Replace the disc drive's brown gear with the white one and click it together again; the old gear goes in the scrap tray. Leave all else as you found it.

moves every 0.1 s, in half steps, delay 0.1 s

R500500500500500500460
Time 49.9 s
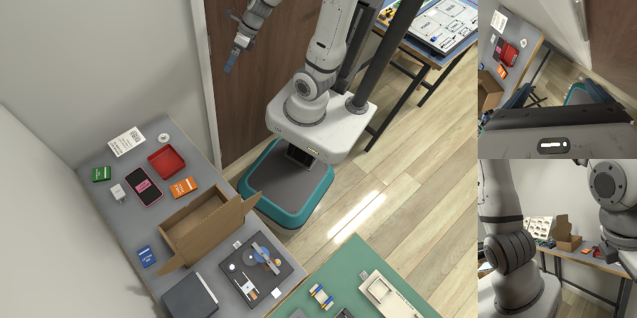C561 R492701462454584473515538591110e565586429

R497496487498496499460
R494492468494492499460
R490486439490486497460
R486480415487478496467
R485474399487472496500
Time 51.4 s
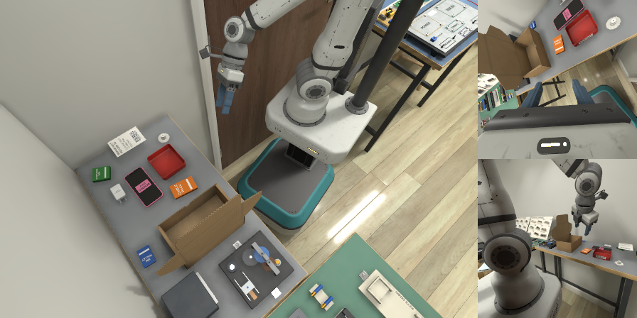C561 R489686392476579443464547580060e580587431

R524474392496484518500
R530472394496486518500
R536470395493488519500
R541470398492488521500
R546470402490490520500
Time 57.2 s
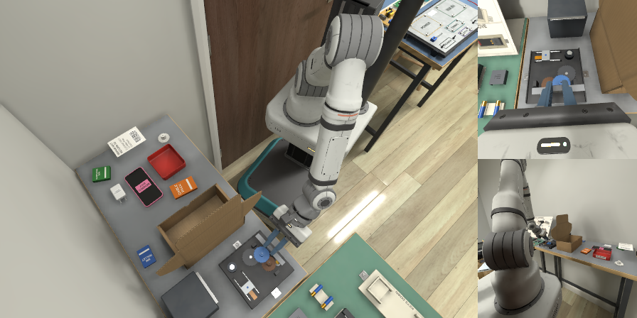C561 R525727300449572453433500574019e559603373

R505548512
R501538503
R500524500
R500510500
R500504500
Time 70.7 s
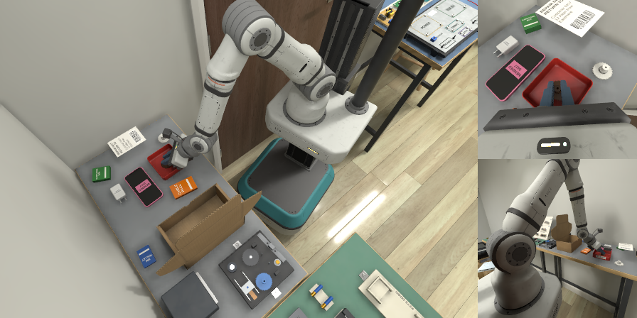C561 R434738381431572508512500599013e508611396

hold
R500500500501500498513
hold
R500500500500500500500
hold
hold
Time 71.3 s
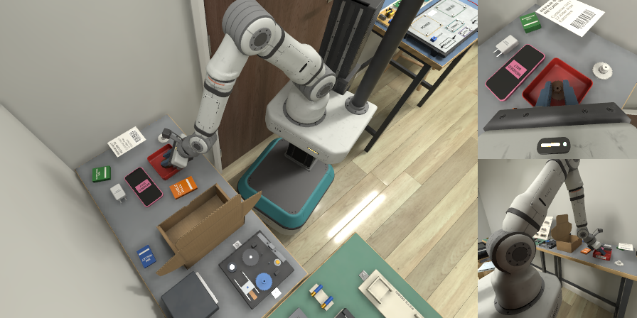C561 R434738381431572509512500599026e508611396

hold
R502490501
R502472501
R497458514500502500520
R492454539500508500500
R486464565500510500500
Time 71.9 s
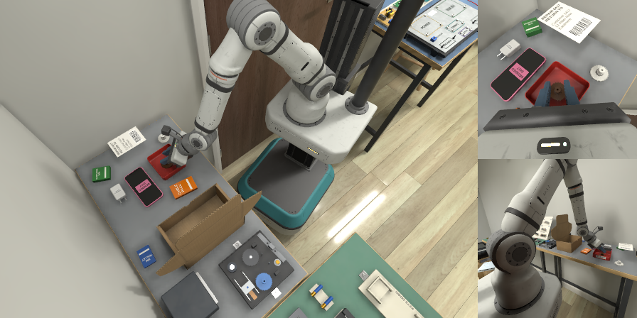C561 R433732383432572509514500599029e512606400

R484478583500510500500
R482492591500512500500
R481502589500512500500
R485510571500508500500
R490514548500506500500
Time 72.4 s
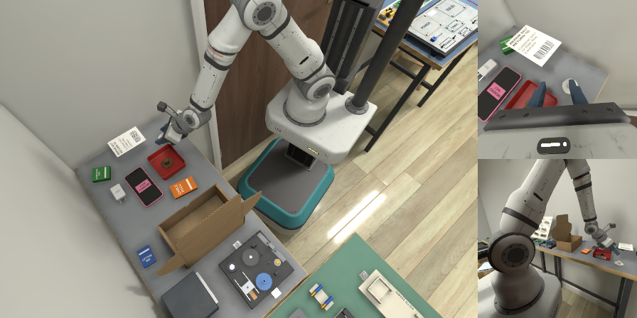C561 R429729405433572516523500597046e510604411

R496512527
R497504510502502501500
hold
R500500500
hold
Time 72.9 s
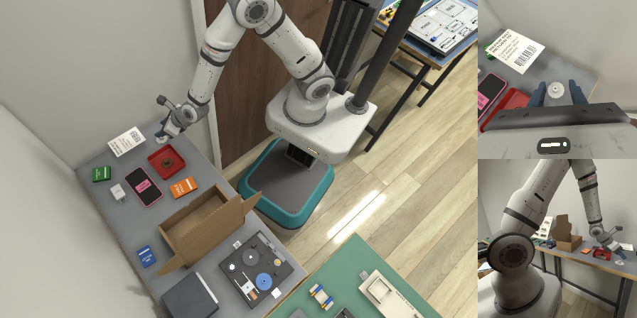C561 R428730410433572518526500597046e508605412

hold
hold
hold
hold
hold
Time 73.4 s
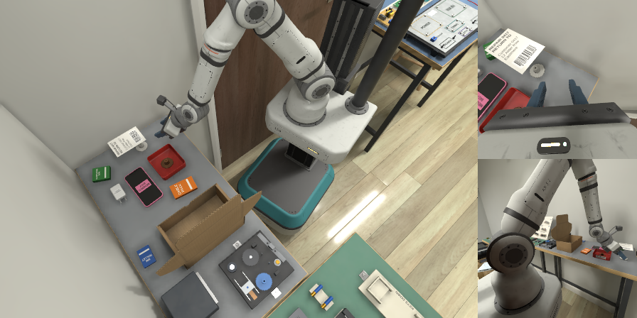C561 R428731410433572518526500597046e508605412

R498500499503496495486
R495500497503492488500
R490502497504486482500
R487504496503482479500
R486504493500476478500
